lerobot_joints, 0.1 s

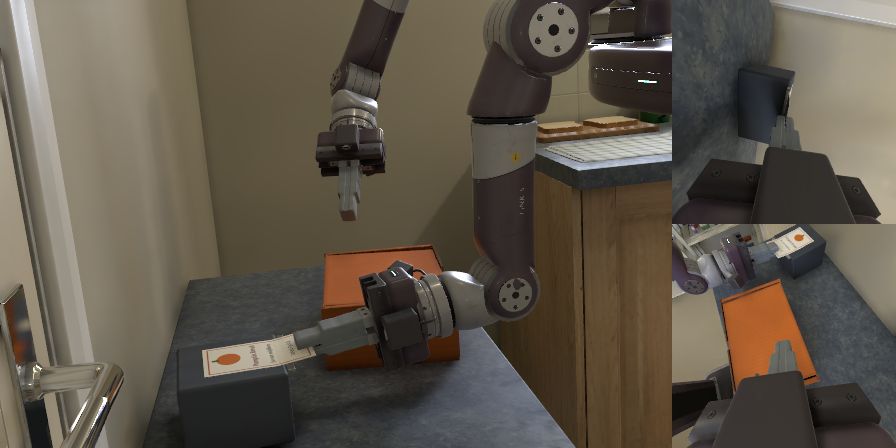R joints 4 44 39 71 -104 -45 36, 521 -64 156, 18 68 -71, 96 -26 0, 0. L joints 4 75 43 58 1 -79 90, 603 233 80, 99 9 -14, 14 1 99, 0. Torso joints 845. Base. Camera 620 1054 398, -7 -97 -23, -99 9 -9
{"right_j1.pos": 3.6, "right_j2.pos": 44.5, "right_j3.pos": 38.9, "right_j4.pos": 71.4, "right_j5.pos": -104.1, "right_j6.pos": -45.3, "right_j7.pos": 36.0, "right_grip.pos": 0, "left_j1.pos": 4.1, "left_j2.pos": 75.4, "left_j3.pos": 43.5, "left_j4.pos": 58.4, "left_j5.pos": 1.3, "left_j6.pos": -79.2, "left_j7.pos": 89.9, "left_grip.pos": 0, "t1.pos": 845.0, "forward.pos": 0.0, "left.pos": 0.0, "turn_left.pos": 0.0}

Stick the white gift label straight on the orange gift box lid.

{"right_j1.pos": 3.6, "right_j2.pos": 44.3, "right_j3.pos": 38.9, "right_j4.pos": 71.5, "right_j5.pos": -104.1, "right_j6.pos": -45.3, "right_j7.pos": 36.0, "right_grip.pos": 0, "left_j1.pos": 4.1, "left_j2.pos": 73.7, "left_j3.pos": 44.3, "left_j4.pos": 60.1, "left_j5.pos": 1.2, "left_j6.pos": -78.9, "left_j7.pos": 89.8, "left_grip.pos": 0, "t1.pos": 844.7, "forward.pos": 0.1, "left.pos": 0.0, "turn_left.pos": 0.0}
